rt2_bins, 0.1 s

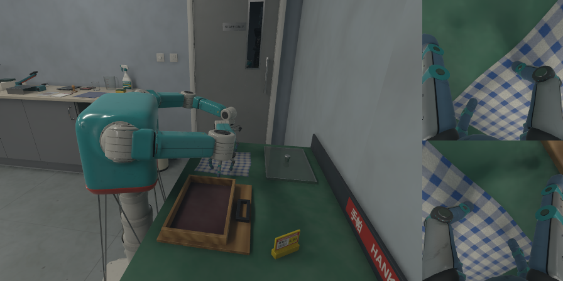R 424 58 22, 1 0 -100, -93 36 -1, 78, tips 0 -46 123, 92 0 112, 0 46 123, -92 0 112. L 506 267 24, 0 0 -100, 93 -37 0, 78, tips 0 45 123, 92 0 112, 0 -46 123, -94 0 111. Base. Camera 193 -941 604, 16 91 -39, 98 -18 0

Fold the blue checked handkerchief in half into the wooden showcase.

0 127 127 125 128 128 128 96 128 128 128 128 128 128 128 128 128 128 128 128 128 128 125 128 128 128 97 128 128 128 128 128 128 128 128 128 128 128 128 128 128 128
